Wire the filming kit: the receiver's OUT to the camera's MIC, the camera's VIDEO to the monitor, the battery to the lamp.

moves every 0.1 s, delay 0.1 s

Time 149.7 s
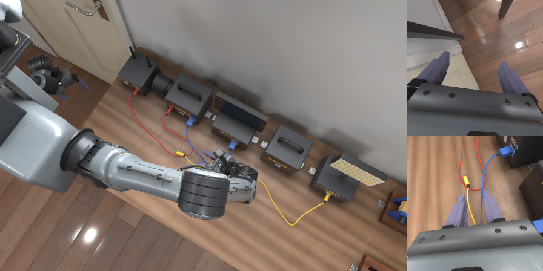C573 R495792317435563542554500584033e502674274 L363835398530595487411523461094e320797323

R479510506500485500500
R484508505500489500500
R491504502500494500500
hold
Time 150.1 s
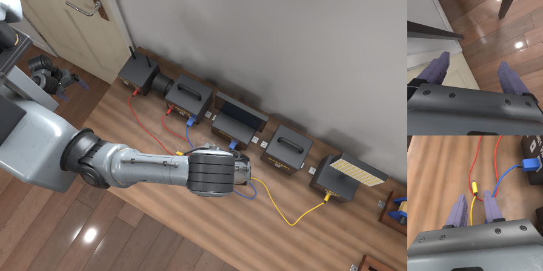C573 R487795319428563530539500592033e505675282 L363835398530595487411523461094e320797323

R500500500
hold
hold
hold
R492503503499499500490
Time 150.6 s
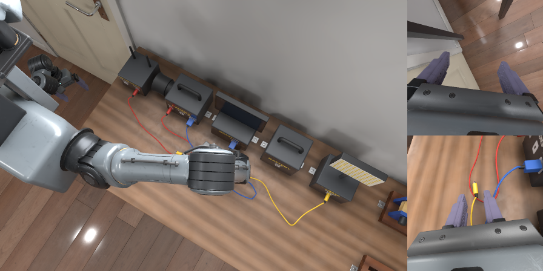C573 R487795319428563530539500592033e505675282 L363835398530594487411523461094e320797323

R483507507
R479510509500499500500
R481512508
R487513505
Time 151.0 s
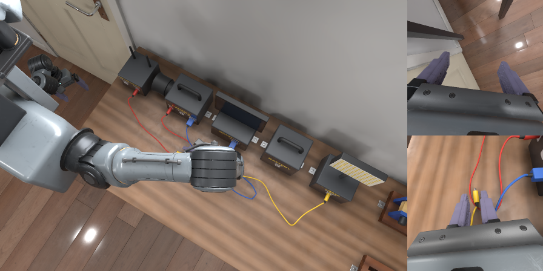C573 R479799323428563529537500593023e507678285 L363835398530595487411523461094e320797323

R494511502
R498506501
hold
hold
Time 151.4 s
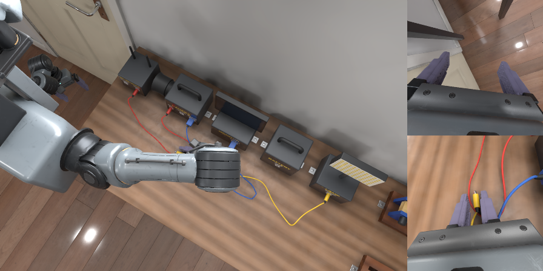C573 R478802324428563529537500593023e508681285 L363835398530594487411523461094e320797323

hold
R500500500500500500476
hold
hold
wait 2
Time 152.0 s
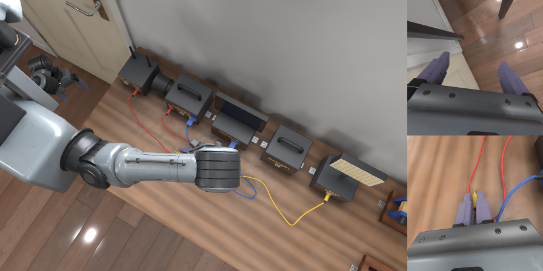C573 R478802324428563529537500593011e508681285 L363835398530594487411523461094e320797323

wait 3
R501493498
R502486497
R502484496
R502485496
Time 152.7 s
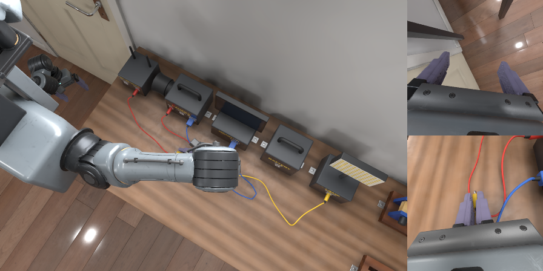C573 R478799323428563529537500593011e506676284 L363835398530594487411523461094e320797323

R501491498
hold
hold
R503498493500505500500
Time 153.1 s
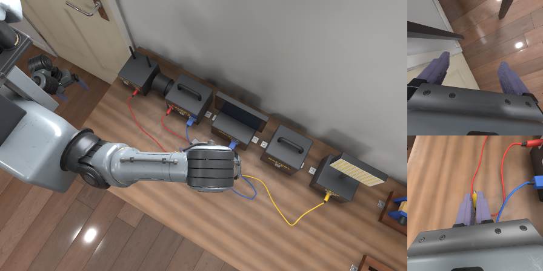C573 R479795322428563529537500593011e504674284 L363835398530594487411523461094e320797323

R507495484500510500500
R510493478500514500500
R512492475500517500500
R513493475500518500500
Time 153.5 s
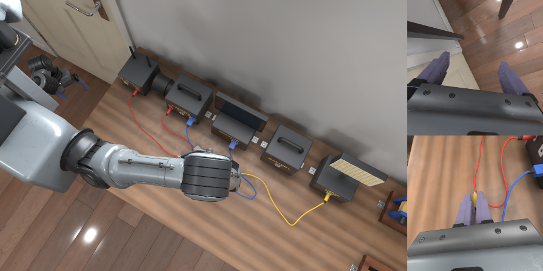C573 R482793314434563540552500585011e500671275 L363835398530594487411523461094e320797323

R514494477500517500500
R515495479500517500500
R516495480500518500500
R516497481500518500500
